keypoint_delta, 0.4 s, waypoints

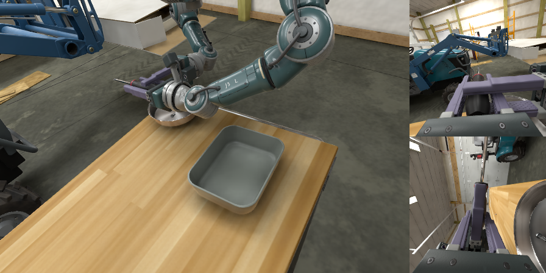R -183 318 514, -62 -11 -77, 1 99 -14, 29. L -226 323 554, -78 10 61, 62 11 78, 40. Camera 1395, -9 69 72, 99 14 0

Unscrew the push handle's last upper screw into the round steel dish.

R500499500500482503501519497 L500500500475495469525504531
